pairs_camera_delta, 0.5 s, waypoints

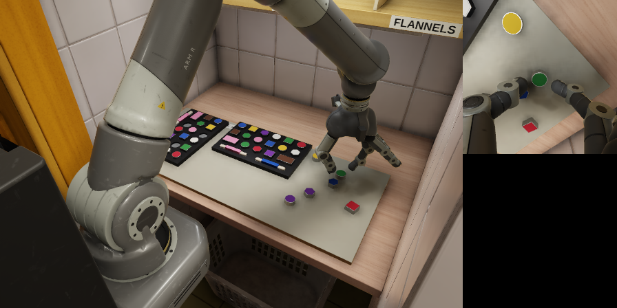R 288 27 894, 6 78 62, 99 -12 6, 33, tips 0 -29 176, 30 125 157, 0 27 178, -30 125 157. Camera 647, -4 -78 -63

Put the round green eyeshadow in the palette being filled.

position x=+1 y=+16 z=+13 rotation rx=-0.1 ry=+0.0 rz=+0.0 grip=-12 thumb thumb_x=+0 thumb_y=+6 thumb_z=+0 index index_x=+0 index_y=+1 index_z=+0 middle middle_x=+0 middle_y=-7 middle_z=+0 ring ring_x=+0 ring_y=+0 ring_z=+0
